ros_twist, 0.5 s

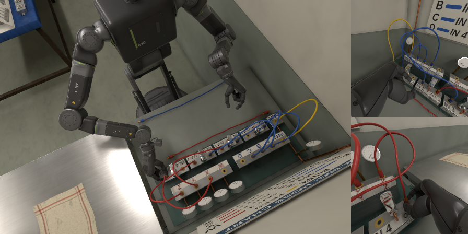R 566 -246 60, 58 34 -74, 56 -83 6, 3, tips 18 36 123, 16 63 126, 7 45 63, -10 43 56, -22 42 51. L 484 180 184, 50 -48 -72, -69 -72 0, 13, tips 15 -27 124, 15 -66 125, 7 -43 74, -10 -40 66, -21 -39 60. Base. Camera 725 -204 1076, -35 14 -93, 51 86 -7

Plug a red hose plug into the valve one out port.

right_twist: {linear: {x: -0.047, y: -0.026, z: 0.058}, angular: {x: 0.00, y: 0.00, z: 0.00}}
right_gripper: {position: 0.012}
right_thumb: {thumb_x: -0.004, thumb_y: -0.016, thumb_z: 0.003}
right_index: {index_x: -0.002, index_y: 0.005, index_z: 0.000}
right_middle: {middle_x: -0.002, middle_y: -0.004, middle_z: 0.020}
right_ring: {ring_x: 0.001, ring_y: -0.006, ring_z: 0.016}
right_little: {little_x: 0.002, little_y: -0.006, little_z: 0.011}
left_twist: {linear: {x: -0.002, y: -0.001, z: 0.001}, angular: {x: 0.00, y: 0.00, z: 0.00}}
left_gripper: {position: 0.013}
left_thumb: {thumb_x: 0.000, thumb_y: 0.000, thumb_z: 0.000}
left_index: {index_x: 0.000, index_y: 0.000, index_z: 0.000}
left_middle: {middle_x: 0.000, middle_y: 0.000, middle_z: 0.000}
left_ring: {ring_x: 0.000, ring_y: 0.000, ring_z: 0.000}
left_little: {little_x: 0.000, little_y: 0.000, little_z: 0.000}
cmd_vel: {linear: {x: 0.000, y: 0.000}, angular: {z: 0.000}}
